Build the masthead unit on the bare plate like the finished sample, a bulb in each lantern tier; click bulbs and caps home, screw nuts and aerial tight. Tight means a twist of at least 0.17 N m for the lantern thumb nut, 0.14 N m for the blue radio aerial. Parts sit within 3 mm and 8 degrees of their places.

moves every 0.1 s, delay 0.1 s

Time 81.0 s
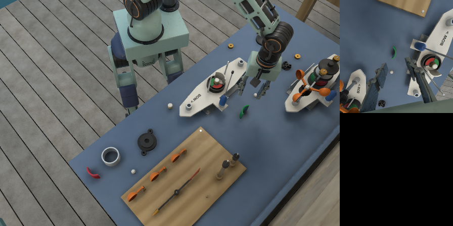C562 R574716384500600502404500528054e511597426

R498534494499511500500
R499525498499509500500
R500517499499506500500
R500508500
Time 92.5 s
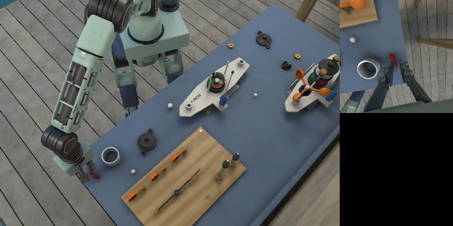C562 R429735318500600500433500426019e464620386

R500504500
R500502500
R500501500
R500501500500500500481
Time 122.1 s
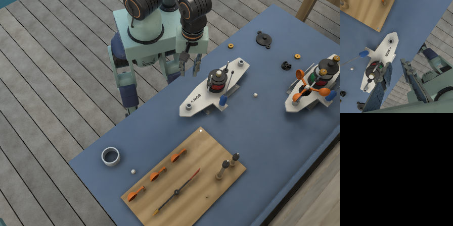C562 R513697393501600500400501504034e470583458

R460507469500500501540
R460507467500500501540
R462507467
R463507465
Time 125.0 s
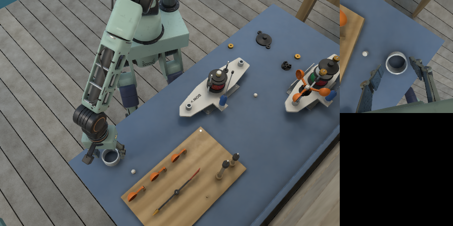C562 R445738334500600500400500503077e481611393

R500504500
hold
R500501500
R500500500500500500474
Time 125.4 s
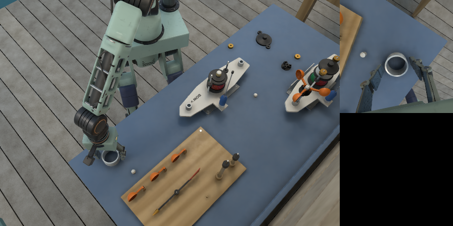C562 R445740334500600500400500503077e480612392

hold
R500500500
hold
hold
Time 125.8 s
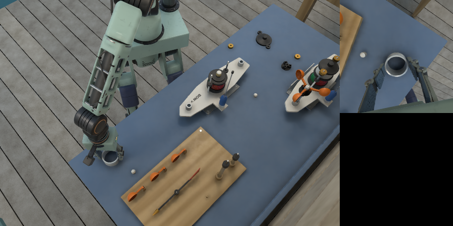C562 R445740334500600500400500503062e480612392

hold
hold
hold
R501492501
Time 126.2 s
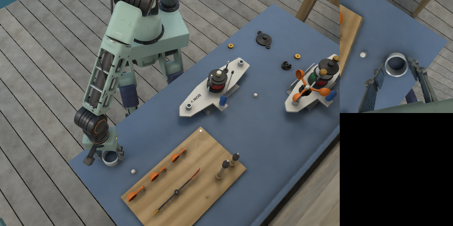C562 R445740334500600500400500503062e480612392

R502481502
R507470505
R512464510e511480523
R519460515
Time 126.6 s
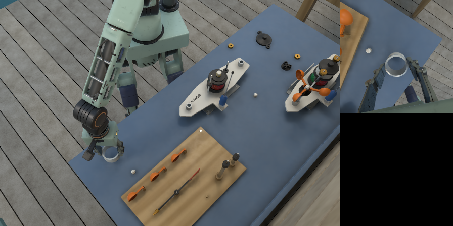C562 R448728336500600499400500503062e483605399

R525459520
R530463523
R533467525
R535471527
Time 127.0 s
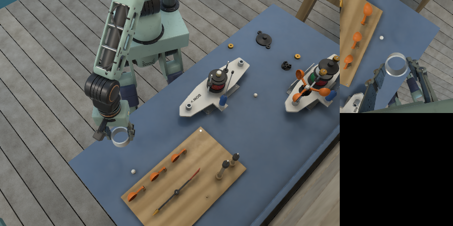C562 R461712346499600499400499504062e487594417

R537473528
R538475529
R539477530
R539479530
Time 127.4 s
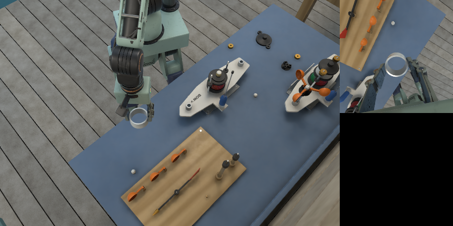C562 R478700358499600499400499504062e485586436

R539480530
R540481530
R540483530
R540484530
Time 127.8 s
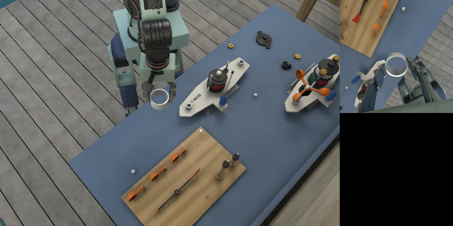C562 R496692371499600499400500504062e477583450

R541485530
R542486531
R542488531500500500500
R541491531
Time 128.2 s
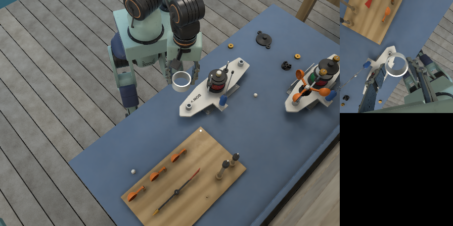C562 R512686383499600499400499504062e473583455

R543493532
R542498531
R543504531
R540514529
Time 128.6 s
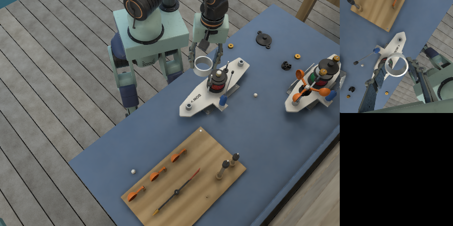C562 R534685399499600499400499504062e474583457

R536523526
R525529518
R515532511
R508528505
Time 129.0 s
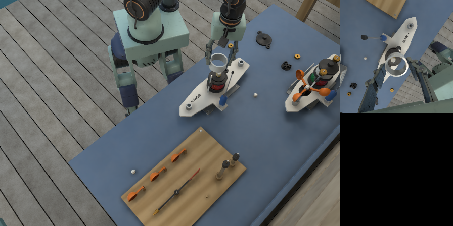C562 R546697407499600499400499504062e483583453

R503520502
R500510500
hold
hold
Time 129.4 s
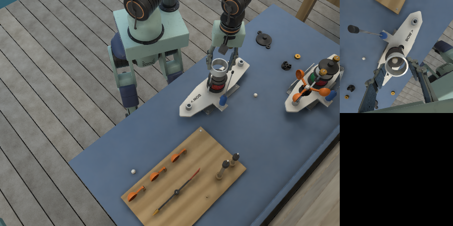C562 R546702408500600499400500504062e486584451

hold
R503504500
R505508499501500500500
R504514499
R501517500501500499500
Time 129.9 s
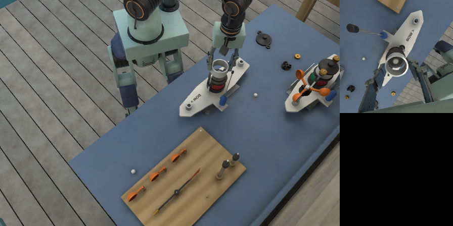C562 R548705407500600500400500504062e489584449

R500513501
R500508500
R500506500
R500505500
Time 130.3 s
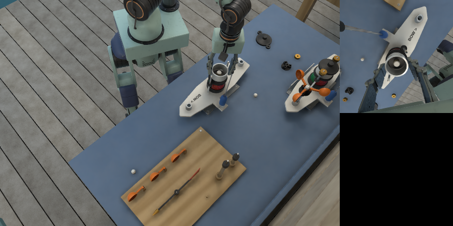C562 R548710408501600501400501504062e491585448

R500505500
R500504500
R500502500
R500501500
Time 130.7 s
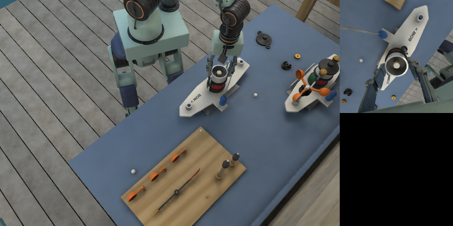C562 R548712408500600501400500504062e492585447

hold
hold
R500501500500500500511
hold
R500500500
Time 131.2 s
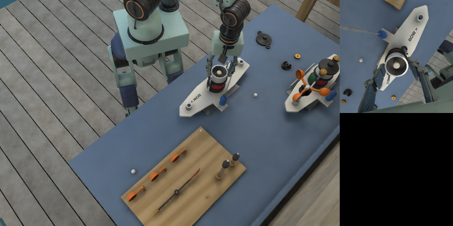C562 R548712407500600501400500504070e493585447

hold
hold
hold
R500494500
R500489500
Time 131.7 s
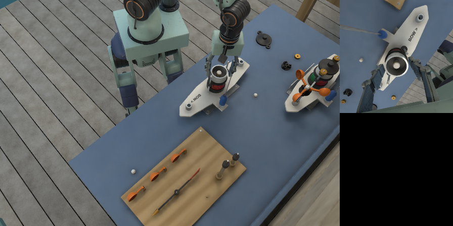C562 R548712408500600501400500504073e493585447

R500485500
R501484502
R510485511500498500500
R520489522500497500500
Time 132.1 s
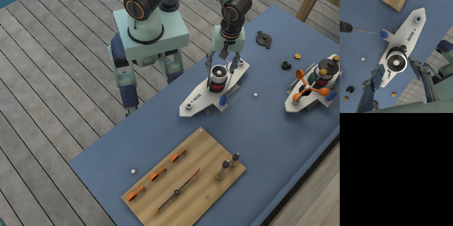C562 R548705408501600501400501503073e488584450

R527494532500497500500
R532498536500496500500
R533502538500496500500
R534504539500496500527
